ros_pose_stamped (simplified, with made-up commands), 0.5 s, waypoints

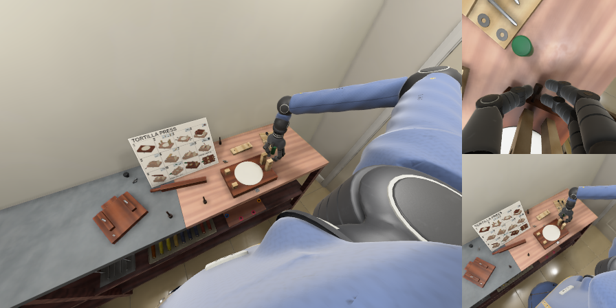R 549 -597 941, -1 -1 -100, -94 -33 2, 18, tips 0 -23 177, 15 21 178, -15 14 176. Base. Head -30 49. Camera 123 -50 1703, 57 -32 -76, -50 -87 0
pose: {position: {x: 0.5489, y: -0.5974, z: 0.9407}, orientation: {x: 0.815, y: -0.579, z: -0.001, w: 0.009}}
gripper: {position: 0.0176}
thumb: {thumb_x: 0.0000, thumb_y: -0.0228, thumb_z: 0.1768}
index: {index_x: 0.0152, index_y: 0.0206, index_z: 0.1778}
middle: {middle_x: -0.0152, middle_y: 0.0139, middle_z: 0.1758}
base: {forward: 0.0000, left: 0.0000, turn_left: 0.000}
head: {pan: -0.520, tilt: 0.850}

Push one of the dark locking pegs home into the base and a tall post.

pose: {position: {x: 0.5545, y: -0.6061, z: 0.9404}, orientation: {x: 0.789, y: -0.614, z: 0.008, w: 0.017}}
gripper: {position: 0.0205}
thumb: {thumb_x: 0.0000, thumb_y: -0.0223, thumb_z: 0.1760}
index: {index_x: 0.0152, index_y: 0.0208, index_z: 0.1778}
middle: {middle_x: -0.0152, middle_y: 0.0215, middle_z: 0.1784}
base: {forward: -0.0001, left: 0.0000, turn_left: 0.000}
head: {pan: -0.512, tilt: 0.852}
